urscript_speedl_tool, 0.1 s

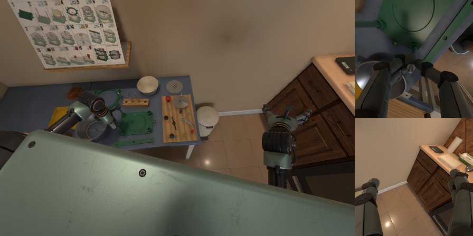R 465 501 293, 62 33 71, 78 -39 -49, 126, tips 0 -75 146, 12 74 147, -12 74 147. L -353 688 312, -3 100 3, 57 4 -82, 1, tips 0 10 144, 12 -5 146, -12 -11 147. Base. Head 13 63. Camera 833, 0 89 45, 100 0 0

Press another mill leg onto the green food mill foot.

speedl(in_tool([0.000, 0.000, 0.000, 0.00, 0.00, 0.00]), a=5) # right
rq_move(0) # right
set_thumb([0.000, 0.000, 0.000]) # right
set_index([0.000, 0.000, 0.000]) # right
set_middle([0.000, 0.000, 0.000]) # right
speedl(in_tool([-0.002, 0.001, 0.024, 0.00, 0.00, 0.00]), a=5) # left
rq_move(255) # left
set_thumb([0.000, 0.000, 0.000]) # left
set_index([0.000, 0.000, 0.000]) # left
set_middle([0.000, 0.000, 0.000]) # left
set_base([0.000, 0.000, 0.00])
set_head([0.00, 0.00])
